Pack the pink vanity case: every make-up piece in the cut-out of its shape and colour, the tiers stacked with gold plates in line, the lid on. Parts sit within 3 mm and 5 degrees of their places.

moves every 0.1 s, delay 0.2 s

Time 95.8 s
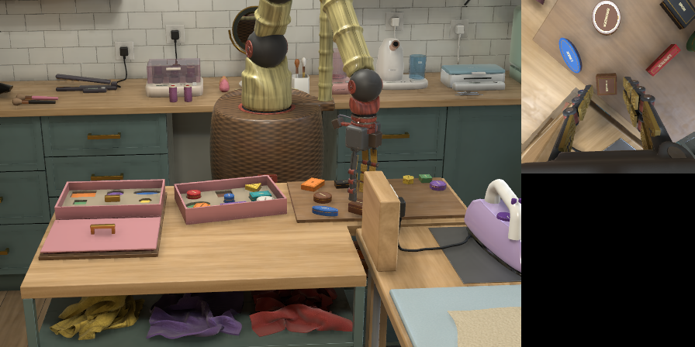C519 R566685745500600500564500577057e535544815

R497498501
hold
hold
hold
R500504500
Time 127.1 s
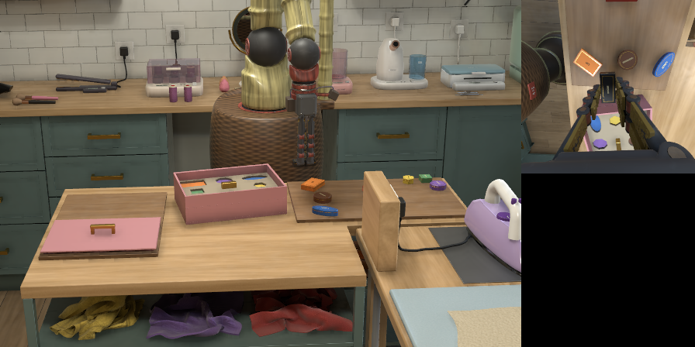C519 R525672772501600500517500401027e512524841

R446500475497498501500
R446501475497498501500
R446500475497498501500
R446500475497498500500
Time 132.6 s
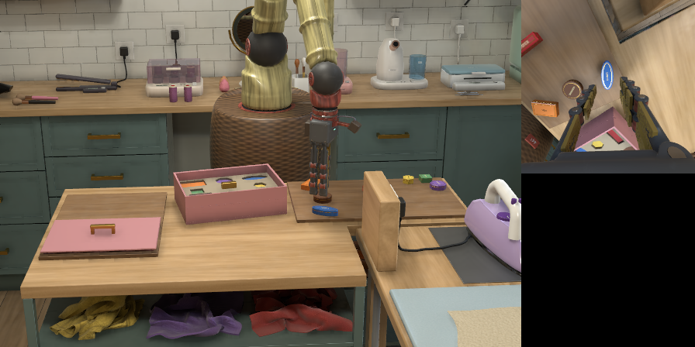C519 R543682741499600501462500407044e523541814

hold
R498498501499500499500
hold
hold
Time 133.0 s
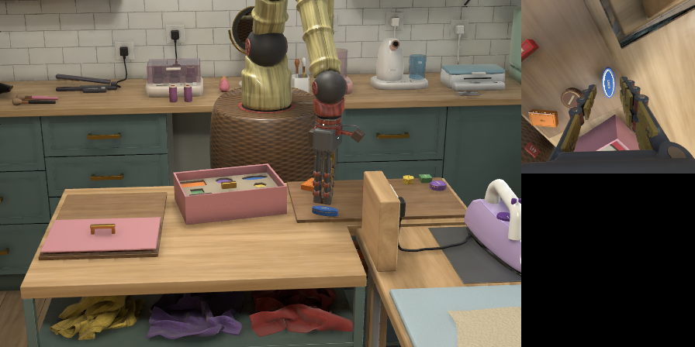C519 R543685741500600500462500408044e524542813

R499507500
R498516500
R498518501
R498512500499500500480
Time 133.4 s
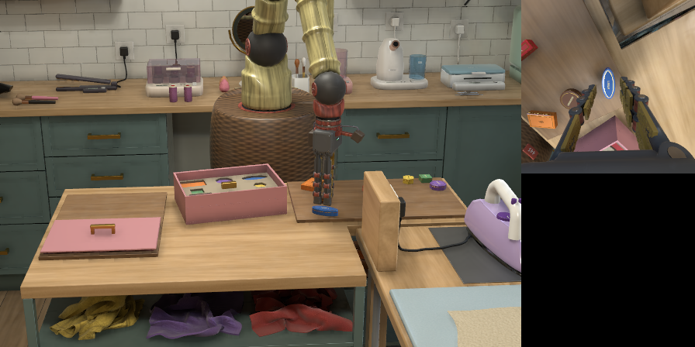C519 R543689741500600500462500408044e524544811

R499506501
R499503502
hold
R499499501
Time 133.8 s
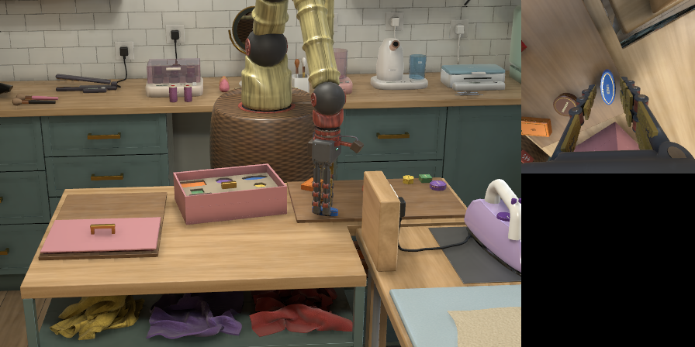C519 R543693741500600500462499408044e524547810

R499499501
hold
R499499501500500499493
hold
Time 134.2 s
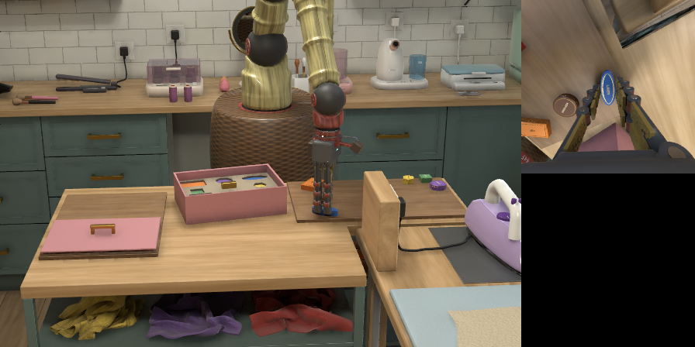C519 R543693741500600499462499408028e524547810

hold
hold
R499491501
R499480501500499500500
R499465503500496500500
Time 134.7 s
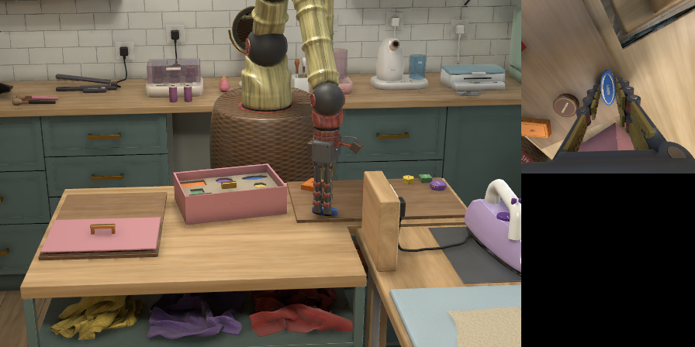C519 R543693741500600500462500408028e524546810

R499455508500493500500
R499454520501490500500
R497460530501488500500
R491475540502486500500
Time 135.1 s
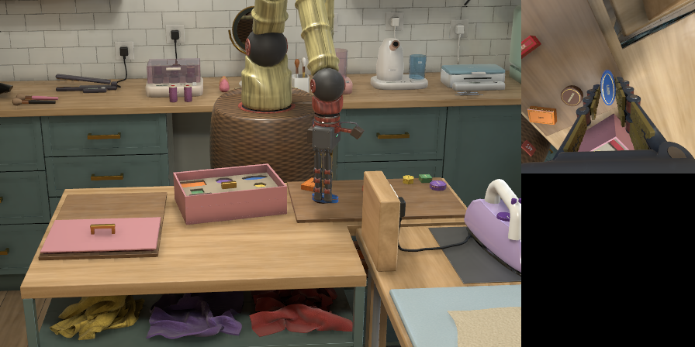C519 R543679742500600499468499405028e522537819

R483489544503485500500
R470499542504484500500
R459501536505484500500
R452502531505484500500
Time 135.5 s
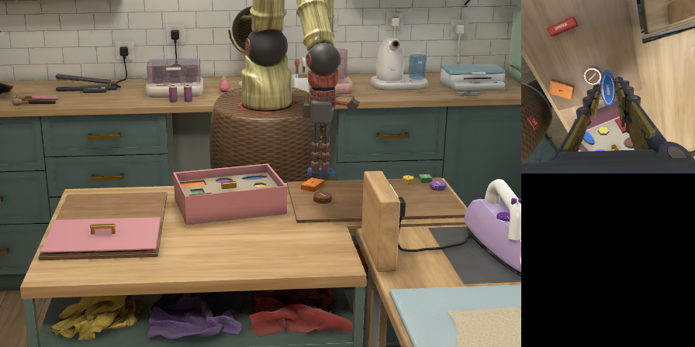C519 R538671758500600501488501401028e518528832

R450502528505485500500
R449502526505485501500
R449501524505486501500
R452501521504489502500
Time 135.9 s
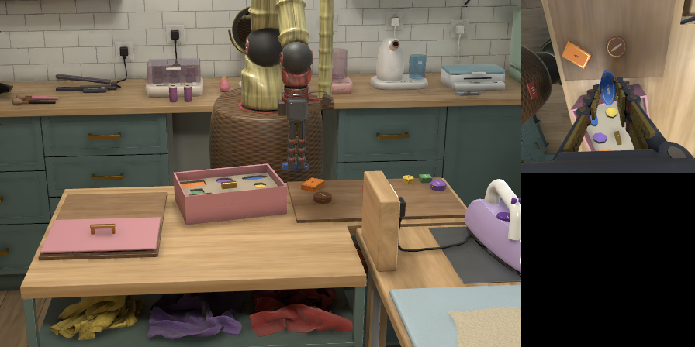C519 R519672770500600507509507401028e509526836

R458500517503492502500
R468500513
R478500509501498501500
R488500505
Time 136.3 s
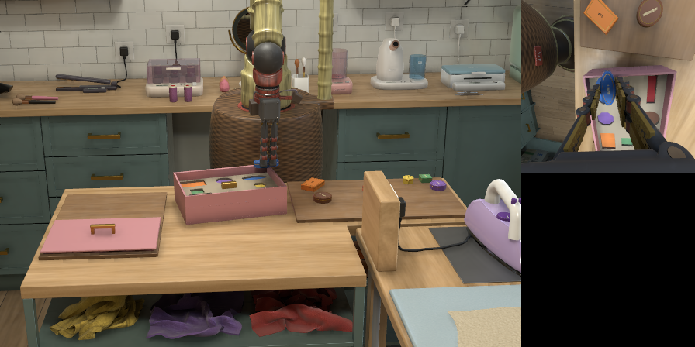C519 R501673778498599511524512403028e503525838

R495499502
hold
hold
hold
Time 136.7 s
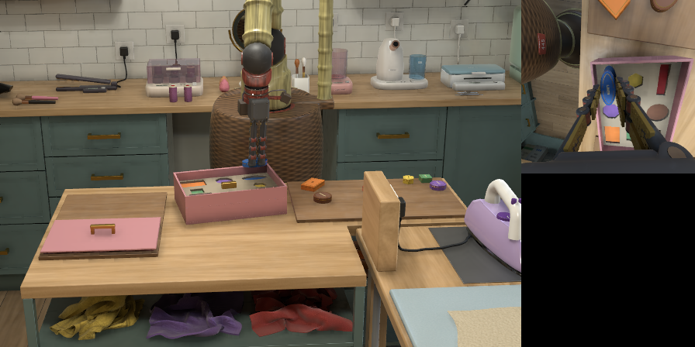C519 R497673779497599512524512404028e502525839

hold
hold
R498499502
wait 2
R499498501
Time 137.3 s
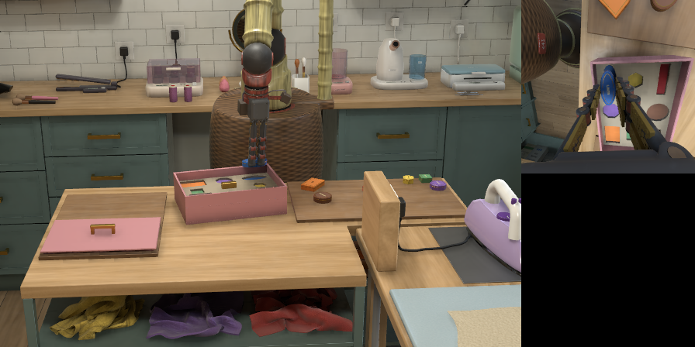C519 R497673779497599512524512404028e502525839

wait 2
R500505501
R500511501
R500517502
R499517501
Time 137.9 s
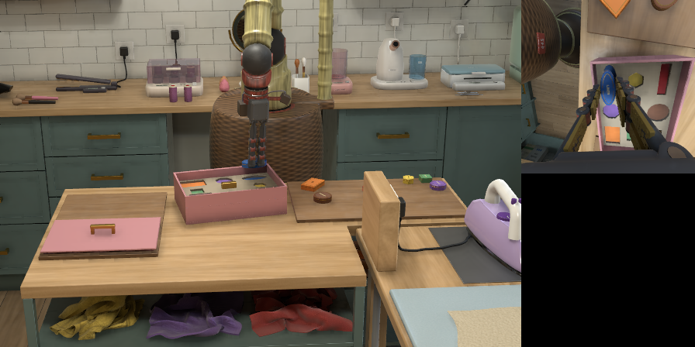C519 R497676780497599512524512404028e502526837

R499514501
R499508501
R499505502
R499503502499500500510
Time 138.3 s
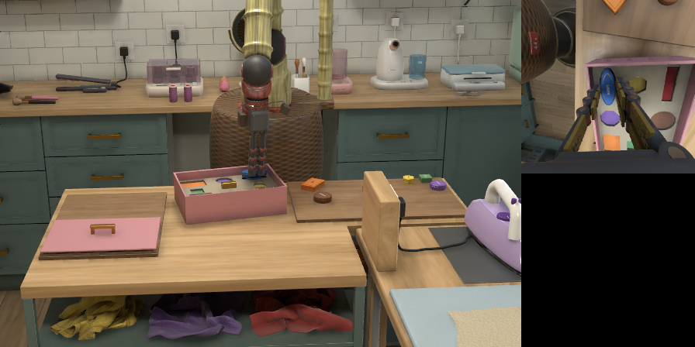C519 R497682779497599512524512404028e502529833

R500501501500500500505
R500500501
hold
hold
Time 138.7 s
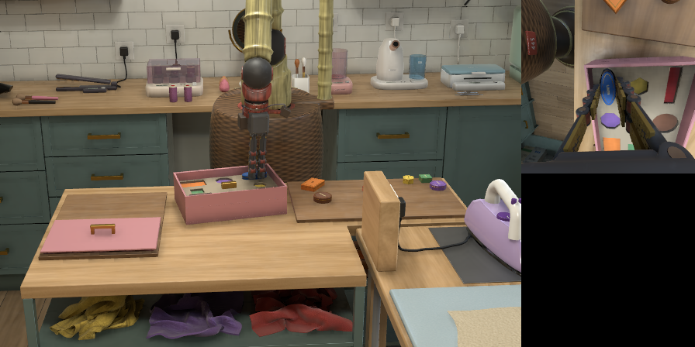C519 R497683780497599512524512404033e502529832

hold
hold
hold
hold
R500490501
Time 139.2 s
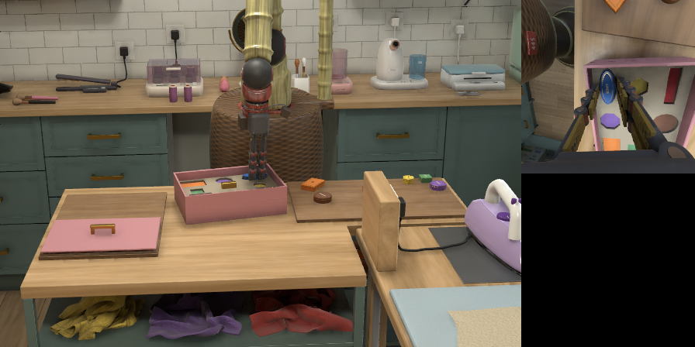C519 R497683780497599512524512404033e502529832

R503481501499500500512
R516474503
R531476507
R546482508500499499500
R554490509499499499500
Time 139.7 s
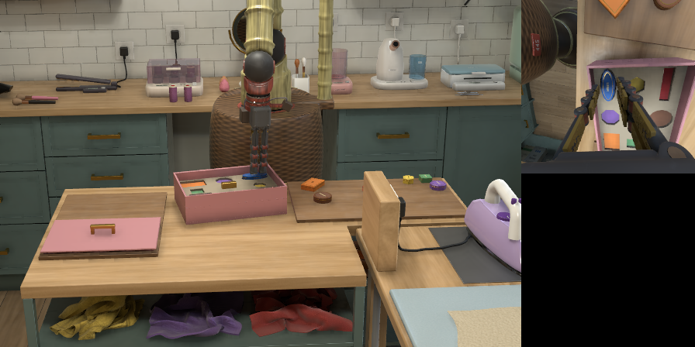C519 R501676780497599511524511404033e505525839

R557496510498499499500
R557498510498499499500
R557499511498499498500
R557499510497499498500
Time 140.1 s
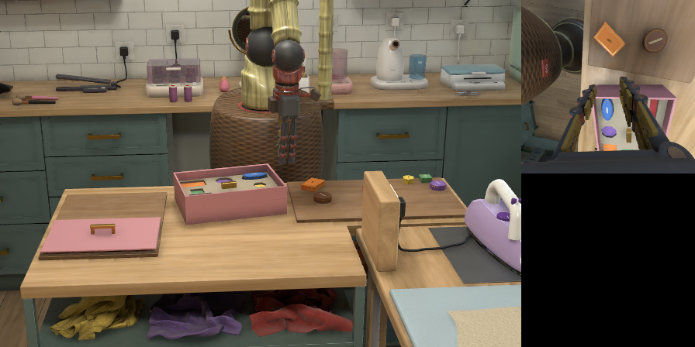C519 R523673784496600509525509404045e514523844

R557499510496499497500
R557499510497498497500
R557499510497498497500
R558499510497499498500
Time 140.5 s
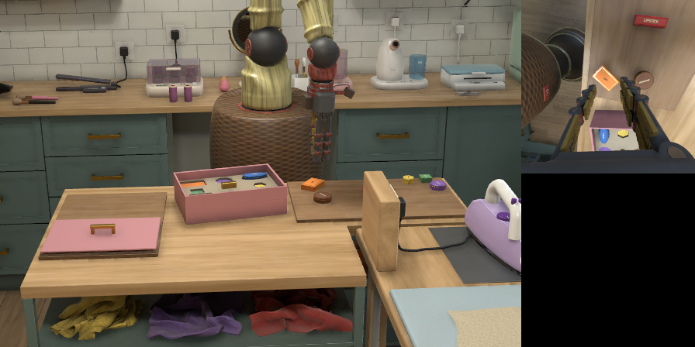C519 R546673788498600504527505404045e522523846

R558499510497499498500
R558499510498498498500
R557500510
R557501510
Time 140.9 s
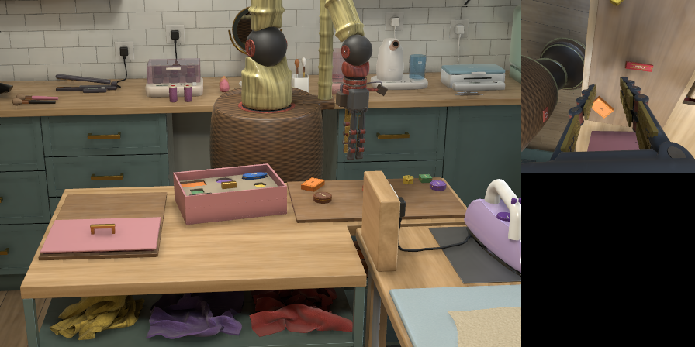C519 R570672792499600500529500404045e532525848

R557505510500499499500
R555509510
R547517509500499498500
R537523507500499498500
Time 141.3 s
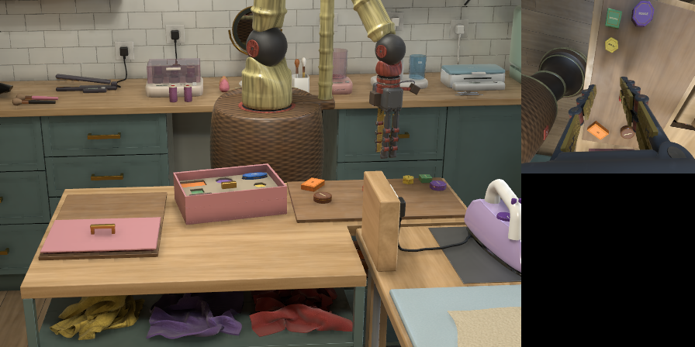C519 R593674795499600499531500405045e544530846

R521525505
R508520502
R500511501
hold
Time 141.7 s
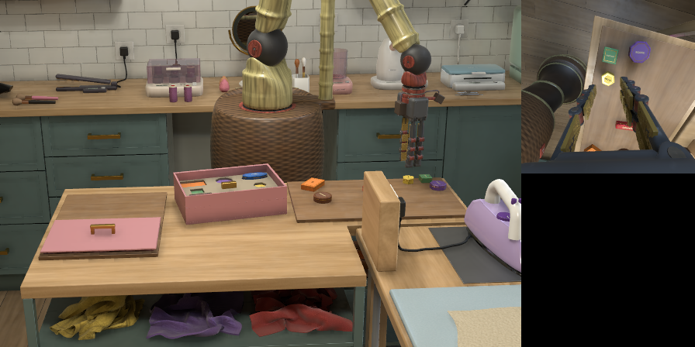C519 R607683798499600500532500405045e553536843

hold
R500507501
R499515501
R499518502
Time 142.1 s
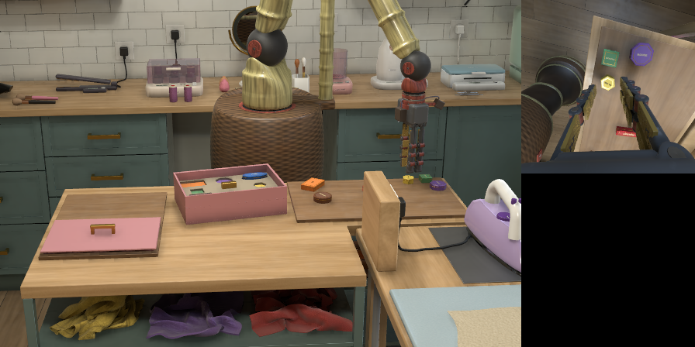C519 R607685798500600499532499405045e554537842

R499513501500500500479
R499507501
R498503501
hold
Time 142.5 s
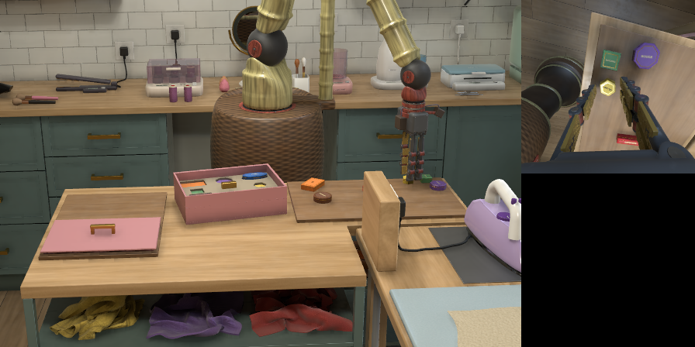C519 R607692798500600500532500405045e557541840

hold
hold
hold
hold
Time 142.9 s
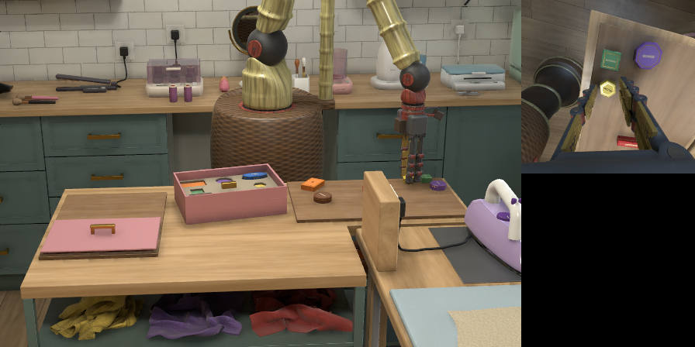C519 R607693798500600500532500405035e557541839

hold
hold
R499489501500500500493
R498479501500500500504
